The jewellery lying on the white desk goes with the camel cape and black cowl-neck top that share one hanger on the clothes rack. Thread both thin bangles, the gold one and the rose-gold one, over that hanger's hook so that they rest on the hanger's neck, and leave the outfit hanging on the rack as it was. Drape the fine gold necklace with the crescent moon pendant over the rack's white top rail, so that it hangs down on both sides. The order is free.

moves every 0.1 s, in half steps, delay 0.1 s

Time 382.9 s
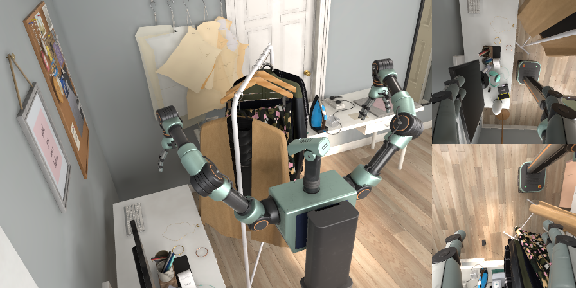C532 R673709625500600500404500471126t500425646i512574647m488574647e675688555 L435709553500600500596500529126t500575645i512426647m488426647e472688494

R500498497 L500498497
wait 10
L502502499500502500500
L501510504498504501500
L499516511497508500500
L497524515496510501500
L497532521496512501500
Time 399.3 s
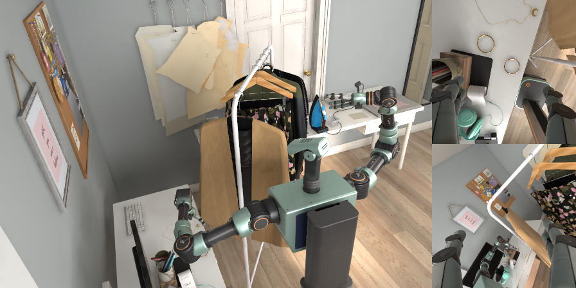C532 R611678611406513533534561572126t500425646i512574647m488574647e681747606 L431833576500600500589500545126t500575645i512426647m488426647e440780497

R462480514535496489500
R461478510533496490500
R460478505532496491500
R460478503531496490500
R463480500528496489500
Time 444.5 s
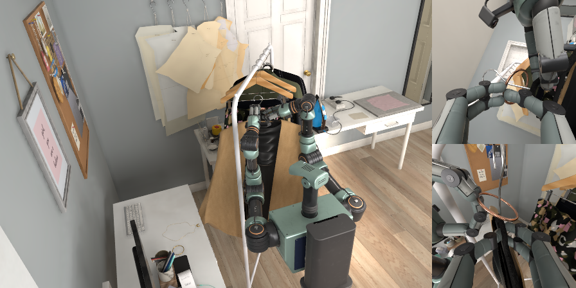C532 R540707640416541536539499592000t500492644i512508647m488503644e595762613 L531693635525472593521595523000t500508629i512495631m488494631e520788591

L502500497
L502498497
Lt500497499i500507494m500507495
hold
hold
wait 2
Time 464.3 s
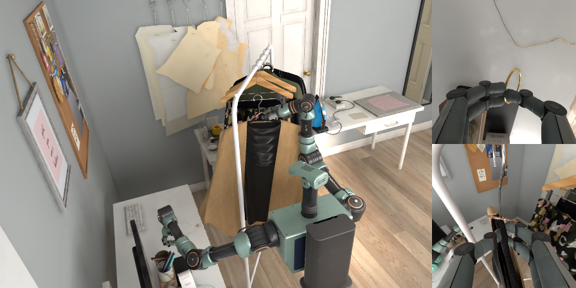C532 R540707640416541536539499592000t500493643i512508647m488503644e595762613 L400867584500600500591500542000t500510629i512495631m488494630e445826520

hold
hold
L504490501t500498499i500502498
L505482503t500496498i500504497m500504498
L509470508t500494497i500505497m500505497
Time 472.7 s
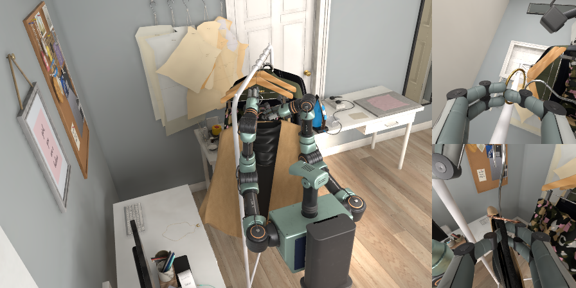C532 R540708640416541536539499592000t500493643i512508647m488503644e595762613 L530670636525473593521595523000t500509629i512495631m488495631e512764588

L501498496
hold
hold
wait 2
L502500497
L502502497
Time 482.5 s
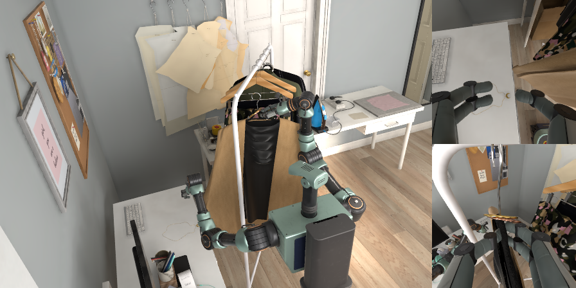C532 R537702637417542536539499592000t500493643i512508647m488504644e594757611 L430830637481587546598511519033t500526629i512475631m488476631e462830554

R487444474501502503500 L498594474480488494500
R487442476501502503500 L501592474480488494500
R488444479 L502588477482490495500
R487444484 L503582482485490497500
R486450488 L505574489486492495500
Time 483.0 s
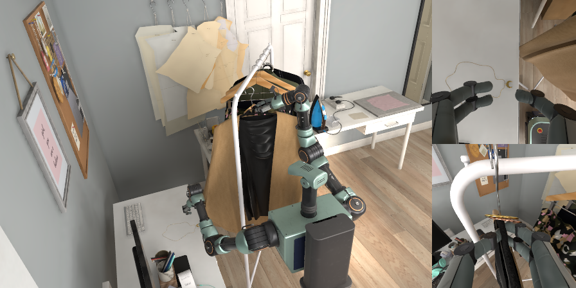C532 R530692633417542537540499592000t500492644i512508647m488504644e593745603 L429856631483594528596509527033t500526629i512475631m488476631e465838550

R487460491t500520488i500481490m500486493 L506564495489496495500
R486472495 L508554503493498495500
R487478498 L507546507495498497500
R490480500 L507536507497500498500
R494482498 L508526506497500498500
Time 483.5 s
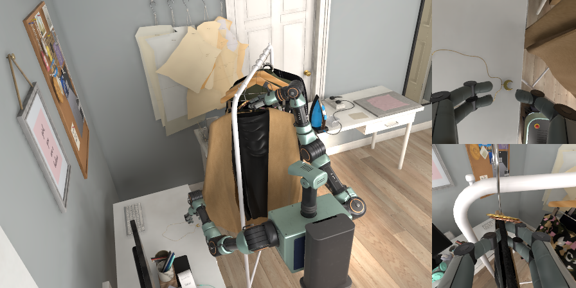C532 R523687634417543537540499592000t500492644i512508647m488503644e593737596 L429873632487597520595507530033t500526629i512475631m488476631e470841551

R501486496 L505516503
R505486493 L503506502
L503500499
hold
hold
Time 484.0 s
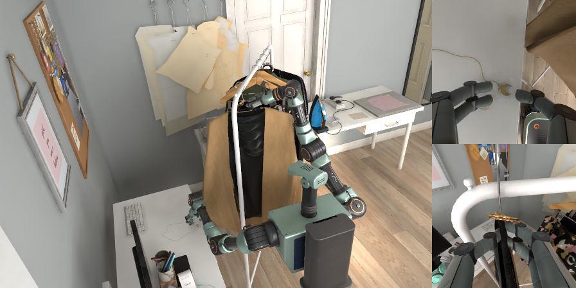C532 R521686635417542537540499592000t500492644i512508647m488502644e593735594 L430877633488598519595506530033t500526629i512475631m488476631e471841553

L505494496
hold
hold
hold
R509490494
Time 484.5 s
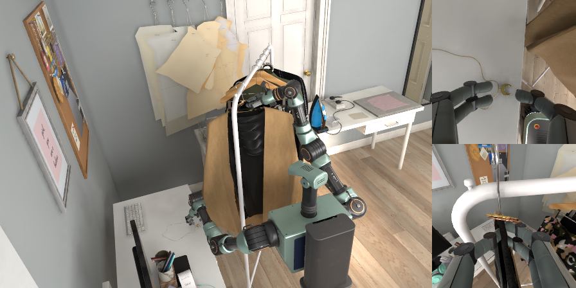C532 R521686635417542537540499592000t500492644i512508647m488502644e593735594 L430877633488597519595506530033t500526629i512475631m488476631e471841552

R506494495
R503500495
R501504496
R499508497
R497510498
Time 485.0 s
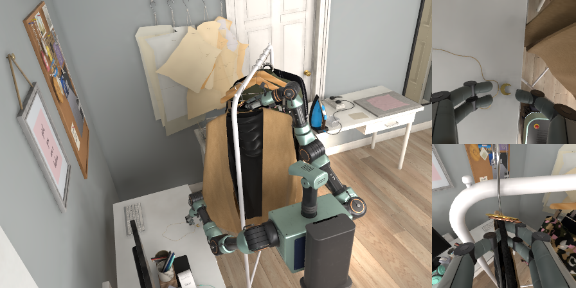C532 R519688635417541537540499592000t500492644i512508647m488502644e592737595 L430877633488597519595506530033t500526629i512475631m488476631e471841553

R496512499
R494514501
R493516500
R491518499
R494518498
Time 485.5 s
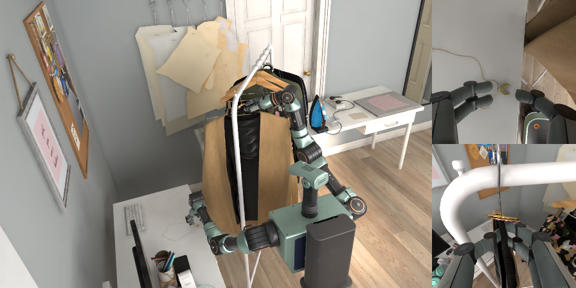C532 R517692636417541537540499592000t500492644i512508647m488502644e589742598 L430877633488597519595506530033t500526629i512475631m488476631e471841553

R496516499
R498514499
R499512497
R502512497
R502510497
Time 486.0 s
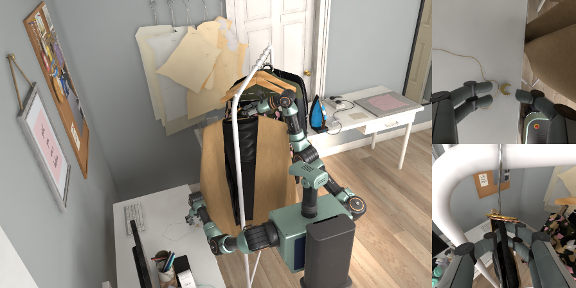C532 R515698637417541537540499592000t500492644i512508646m488502644e586749601 L430877633488597519595506530033t500526629i512475631m488476631e471841553

R502508497
R501504498
hold
hold
hold
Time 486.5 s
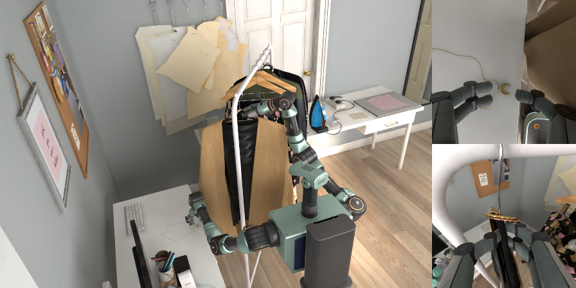C532 R514700637417541537540499592000t500493643i512508646m488502644e585751601 L430877633488597519595506530033t500526629i512475631m488476631e471841553

R505496496
hold
hold
hold
R502502497500504500500t500510495i500491496m500493497
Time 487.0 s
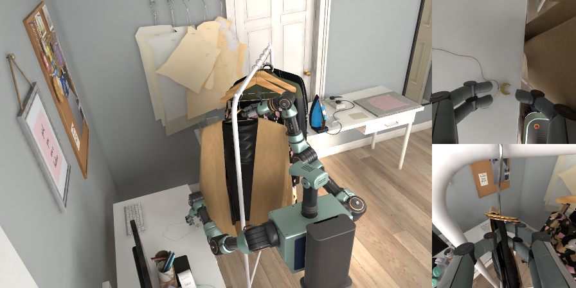C532 R515700637417541537540499592000t500493643i512508646m488502644e585751601 L430877633488597519595506530033t500526629i512475631m488476631e471841553

R502504497500506500500t500499500i500499500m500499500
R502504497t500498500i500501500m500501500
Rt500498500i500502500m500503500
Rt500497500i500503500m500504500
Rt500491501i500509500m500512501
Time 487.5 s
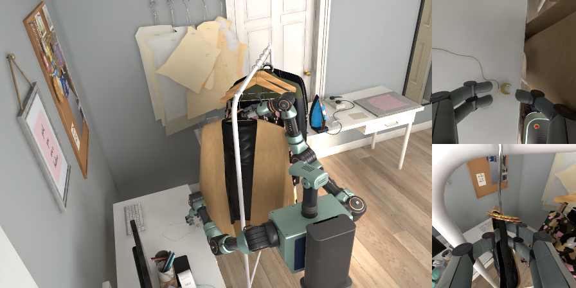C532 R514700637418541539543499590000t500490644i512510647m488504644e584752601 L430877633488597519595506530033t500526629i512475631m488476631e471841553

Rt500484501i500518499m500523501
Ri500519499m500524501
R508496496t500491501i500511500m500519501
R512494494i500503501m500506501
R518490491i500498501m500499501
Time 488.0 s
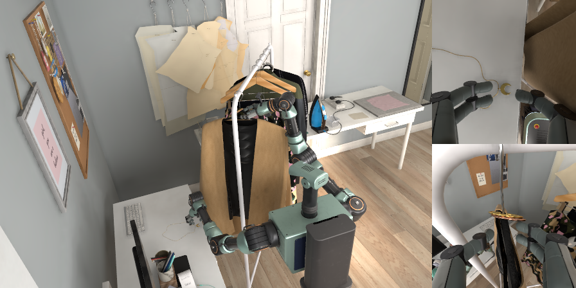C532 R515700637418541539543499590037t500474645i512528646m488529646e584752601 L430877633488597519595506530033t500526629i512475631m488476631e471841553

R525488488t500499500i500498500
R532484486500498500500m500497500
R537482482
R541480480500498500500
R543480481500498500500
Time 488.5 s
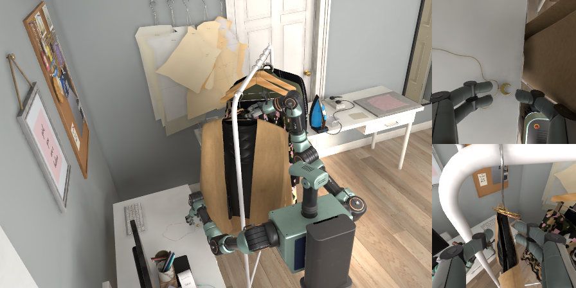C532 R523697633417541538542499591036t500473645i512526647m488526647e587750602 L430877633488597519595506530033t500526629i512475631m488476631e471841553

R551480479501496503500
R558480479501494506500
R568480479503494507500
R574478478503494509500
R584480478504492512500
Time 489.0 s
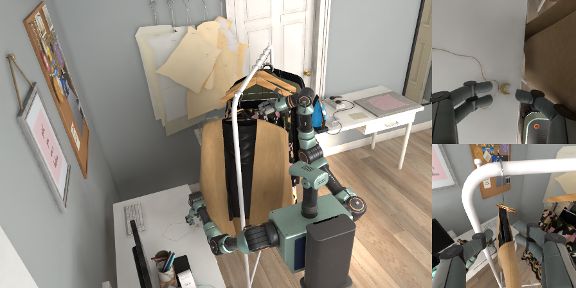C532 R538691628414536535538500593036t500473645i512526647m488526647e595749607 L430877633488597519595506530033t500526629i512475631m488476631e471841553

R591484478505492513500
R594492480506494512500
R599496481506494512500
R597500482504496512500
R599504484502498511500
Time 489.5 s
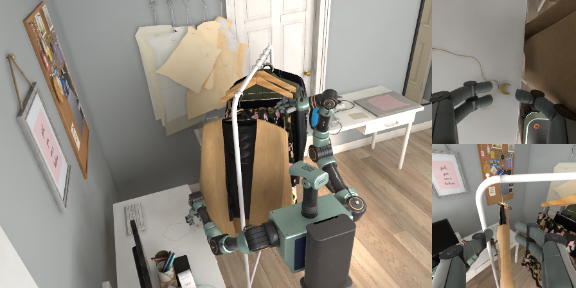C532 R559689623409525532533499594036t500473645i512526647m488526647e607752614 L430877633488597519595506530033t500526629i512475631m488476631e471841553

R598508485503498509500
R592510486503498509500
R582508487503500507500
R566506490501500506500
R546502490502498504500
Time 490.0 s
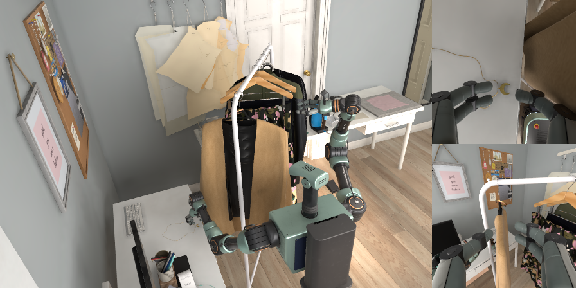C532 R582691620407516533533499594036t500473645i512526647m488526647e629758620 L430877633488597519595507530033t500526629i512475631m488476631e471841553

R528502495
R514500497
R504500498500500500500
hold
hold
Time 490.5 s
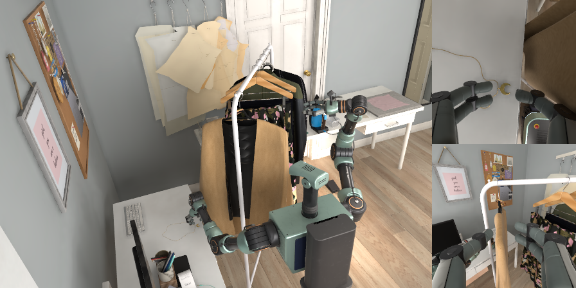C532 R587692619406515532532499595036t500473645i512526647m488526647e636759620 L430877633488597519595507530033t500526629i512475631m488476631e471841553

hold
hold
R499498497
R498498499
hold
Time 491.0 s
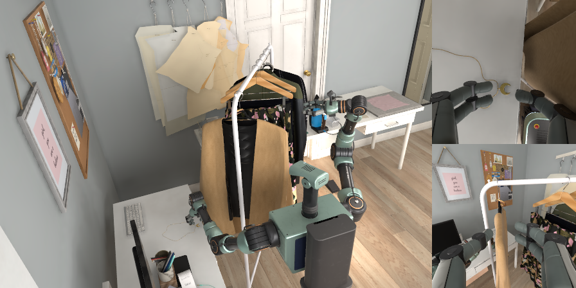C532 R587692620406515532532499595036t500473645i512526647m488526647e636759620 L430877633488597519595507530033t500526629i512475631m488476631e471841553

hold
hold
hold
hold
hold
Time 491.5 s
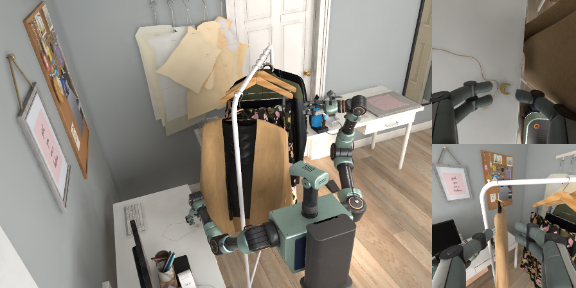C532 R587692620406515532532499595036t500473645i512526647m488526647e636760620 L430877633488597519595507530033t500526629i512475631m488476631e471841553

hold
L501500498
L501504498
L502508497
L502508497
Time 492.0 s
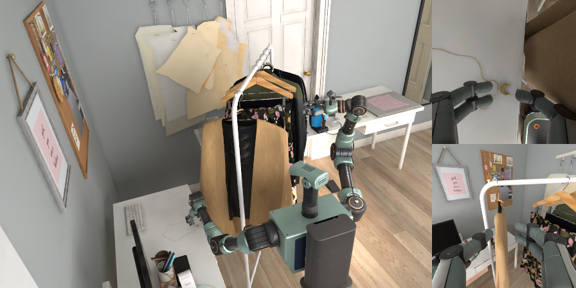C532 R587692620406515532532499595036t500473645i512526647m488526647e636760620 L430878633488597519595507530033t500526629i512475631m488476631e471841553

L502508497
L502510497
L502510497
L502510497
L501508498
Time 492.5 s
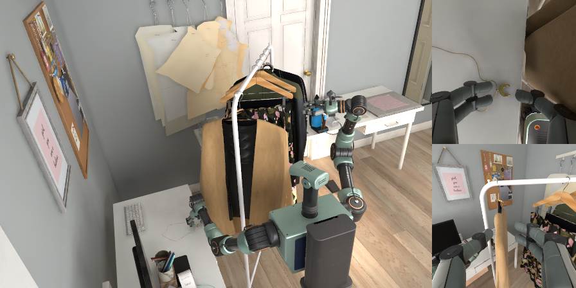C532 R587692620406515532532499595036t500473645i512526647m488526647e636760620 L431881632488597519595507530033t500526629i512475631m488476631e472842552

L501510498
L501508498
L501510498
L501508498
L501508498
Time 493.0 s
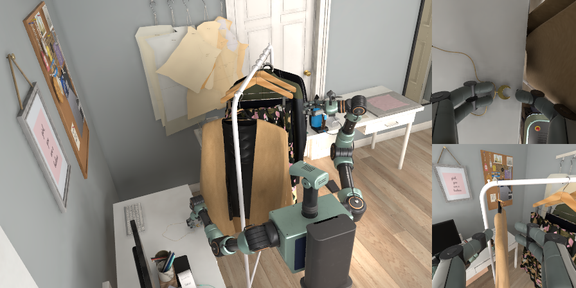C532 R587692620406515532532499595036t500473645i512526647m488526647e636760620 L431884633488597519595506530033t500526629i512475631m488476631e472843551

L501508498
L501498498
hold
hold
hold
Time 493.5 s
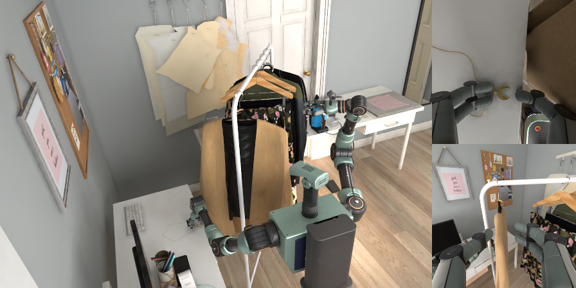C532 R587692620406515532532499595036t500473645i512526647m488526647e636760620 L431884633488597519595506530033t500525629i512475631m488476630e473843551

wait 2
L499498497t500496500i500505499m500505500
hold
Lt500496500i500505500
L501500498t500497500i500505500m500505500
Li500505500m500504500
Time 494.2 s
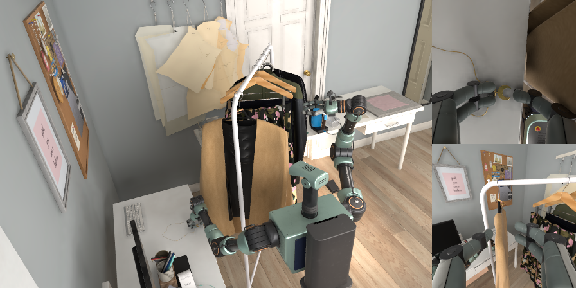C532 R587692620406515532532499595036t500473645i512526647m488526647e636760620 L431884632488597519595507530024t500522629i512480630m488480630e473843551

L501502498t500498500i500505500m500504500
Lt500497500i500505500m500504501
Lt500496500i500505500m500504501
Lt500496500i500505500m500504501
Lt500501500i500505500m500505500
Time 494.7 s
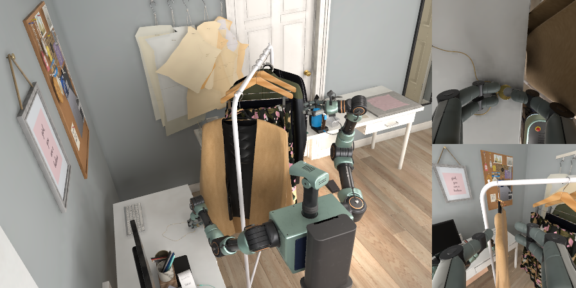C532 R587692620406515532532499595036t500473645i512526647m488526647e636760620 L431884632487597519595507530015t500518630i512487631m488485630e473843551

Li500505500
L503500499i500505500m500500501
Li500505500m500498501
Li500505500
L501500498i500505500
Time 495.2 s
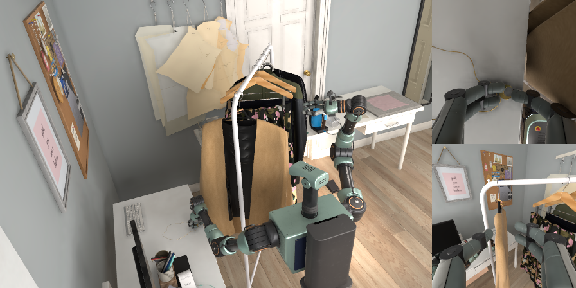C532 R587692620406515532532499595036t500473645i512526647m488526647e636760620 L431884632487597519595507530012t500519629i512494631m488487630e473843551

Li500505500
Lt500496499i500500499m500501500
Lt500494498i500501498m500503499
hold
hold
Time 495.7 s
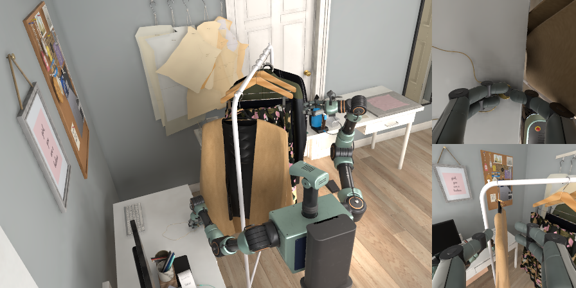C532 R587692620406515532532499595036t500473645i512526647m488526647e636760620 L431884632488597519595507530007t500517629i512498629m488487630e473843551

L501500498t500496499i500501500
hold
hold
Lt500496498m500504499
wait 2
L499498497
L499494497
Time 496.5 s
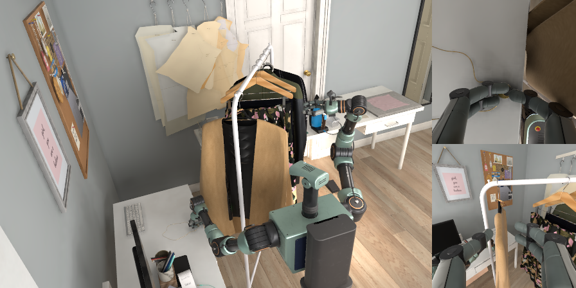C532 R587692620406515532532499595036t500473645i512526647m488526647e636760620 L431884633487597519595507530006t500516629i512499629m488486630e473843551

L499492497m500504499
L501486498t500497499m500504499
L499478497
L498472496t500500501i500499501m500499501
L498478496t500496501i500501501m500504501
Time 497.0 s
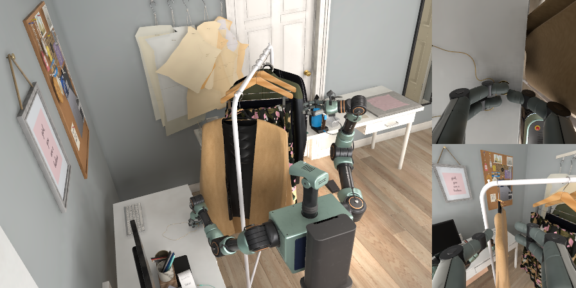C532 R587692620406515532532499595036t500473645i512526647m488526647e636760620 L431882632487597519595507530001t500513628i512499629m488490629e472843551

Lt500495501i500497501
Lt500495501
Lt500495500m500504500
Lt500507500i500488500m500492500
Lt500516500i500484500m500484500
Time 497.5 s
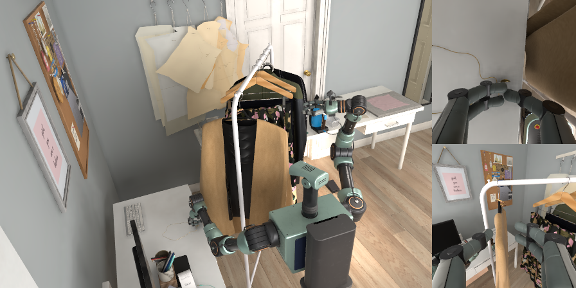C532 R587692620406515532532499595036t500473645i512526647m488526647e636760620 L430879632488597519595507530000t500507629i512496630m488494631e471842551

Lt500518501i500484500m500484500
Li500487500m500488500
hold
hold
Lm500498500
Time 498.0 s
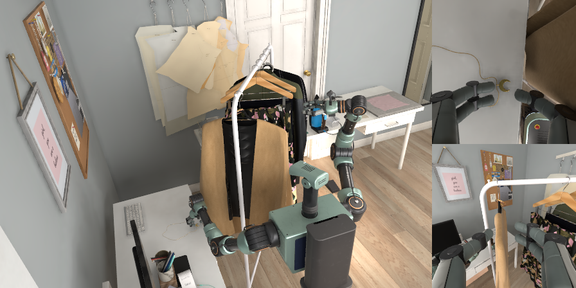C532 R587692620406515532532499595036t500473645i512526647m488526647e636760620 L430879632488597519595507530030t500525630i512478630m488477631e471842551

Lt500500499
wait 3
L502496501
hold
L502496501
L502498501
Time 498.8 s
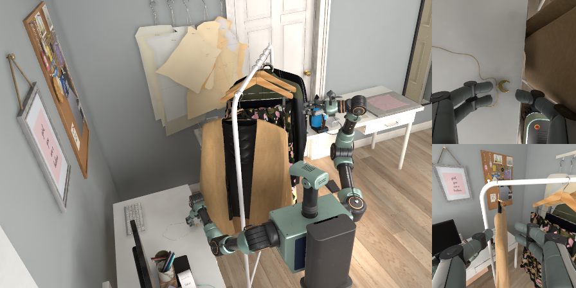C532 R587692620406515532532499595036t500473645i512526647m488526647e636760620 L430879632488597519595507530033t500526629i512476630m488475631e471842552

L502498504
hold
hold
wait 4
L499498502
hold
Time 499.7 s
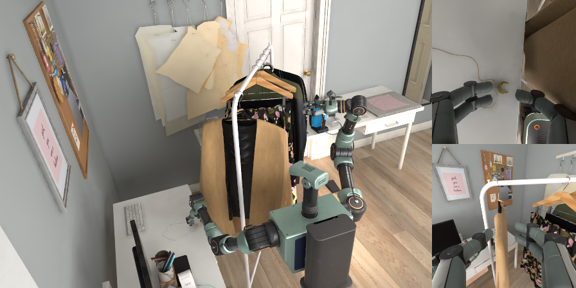C532 R587692620406515532532499595036t500473645i512526647m488526647e636760620 L431879633488597519595506530033t500526629i512476630m488475631e472842553

hold
hold
hold
L501498498500502500500
L500500500500506500500
L499502502500512500500
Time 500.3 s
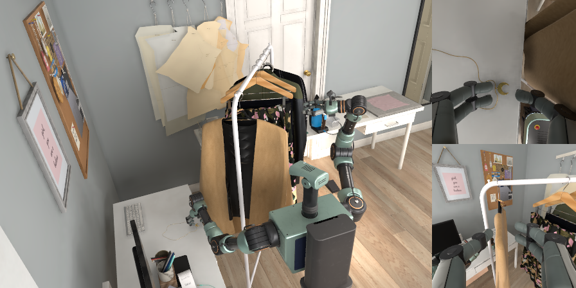C532 R587692620406515532532499595036t500473645i512526647m488526647e636760620 L430879634488597519596506529033t500526629i512476630m488475631e472841553

L499506502500518500500
L498508503500520500500
L498508503502520501500
L499506502502518501500
L500510500500512500500
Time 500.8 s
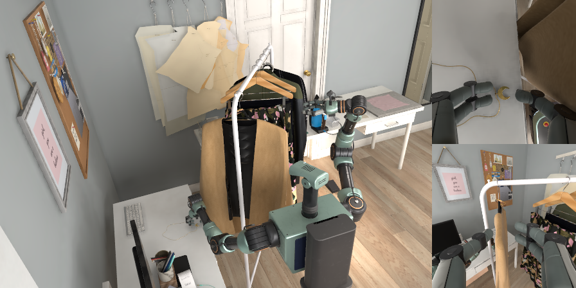C532 R587692620406515532532499595036t500473645i512526647m488526647e636760620 L430881635490597521599507513033t500526629i512476630m488475631e471840553

L500510500500506500500
L501510498
L502508497
L501508498
L501498498
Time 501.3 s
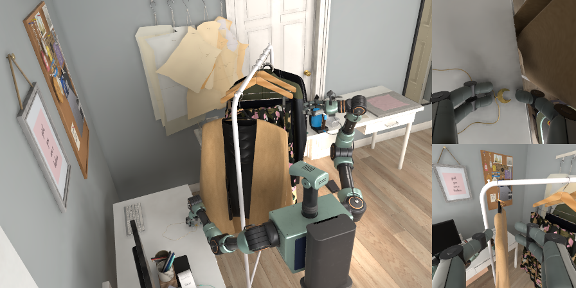C532 R587692620406515532532499595036t500473645i512526647m488526647e636759620 L430884635491597521599507509033t500525629i512476630m488475630e471841553

hold
hold
hold
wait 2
Lt500496500i500503500m500503500
Lt500495500i500505500m500505500
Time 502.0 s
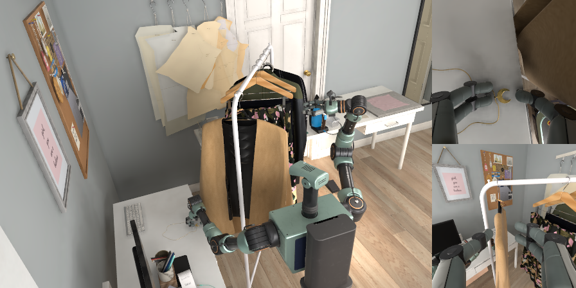C532 R587692620406515532532499595036t500473645i512526647m488526647e636760620 L430884635491597521599507509033t500526629i512476630m488475630e471841553

hold
L501500498t500497500i500505500m500505500
Lt500498500i500505500m500504500
Lt500498500i500505500m500504500
L501500498t500497500i500505500m500504500
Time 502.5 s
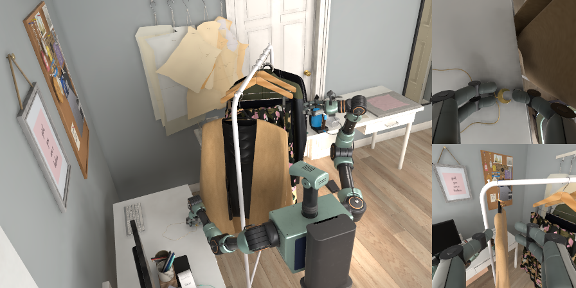C532 R587692620406515532532499595036t500473645i512526647m488526647e636760620 L430884635491597521599507509022t500520629i512482630m488481630e471841553

Lt500497500i500505500m500504500
Lt500501500i500505500m500504501
L501502498i500505500
Li500505500m500505500
L501502498i500505500m500505500
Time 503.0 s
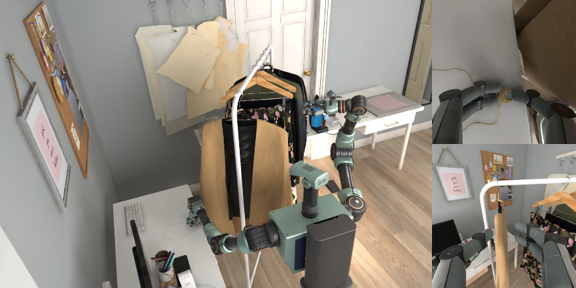C532 R587692620406515532532499595036t500473645i512526647m488526647e636760620 L430884635491597521599507509016t500520630i512489630m488484630e471841553

Li500505500m500505500
Li500505500m500505500
L503500499i500505500m500502500
Li500505500m500501500
Lt500495499i500500499m500502499
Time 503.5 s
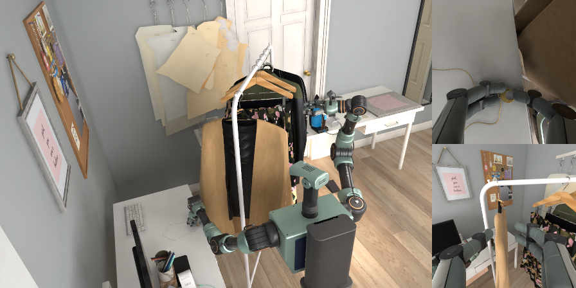C532 R587692620406515532532499595036t500473645i512526647m488526647e636760620 L430884635491597521599507509013t500522630i512496631m488486631e471841553

Lt500493498i500501499m500504499
Lt500493498
hold
Li500501499m500505498
Lt500494497
hold
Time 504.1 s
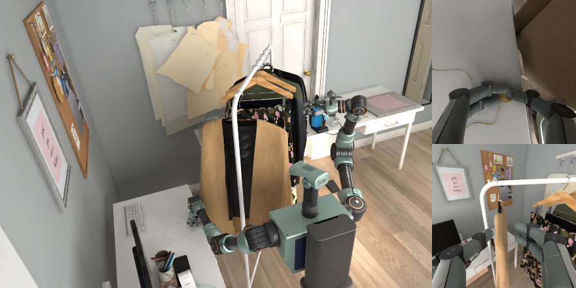C532 R587692620406515532532499595036t500473645i512526647m488526647e636760620 L430884635491597521599507509010t500519630i512498629m488486631e471841553

Li500501500
hold
hold
Lt500495498
L499498497m500505498
L499494497
